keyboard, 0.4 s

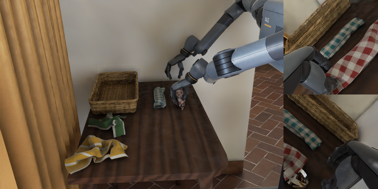R 172 587 1604, 0 100 0, -100 0 -2, 35, tips 17 21 123, 26 72 124, 6 72 125, -15 73 121. L 165 626 1340, -1 100 1, 97 1 -26, 1, tips 16 -35 122, 24 -53 124, 6 -52 124, -13 -48 121. Base. Camera 648, -2 40 92, 100 4 0

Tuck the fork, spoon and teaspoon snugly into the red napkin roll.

R> f5 w1 x22 thumb 0 5 0 index -1 -8 0 middle 0 -8 0 ring 1 -8 0 L> x1
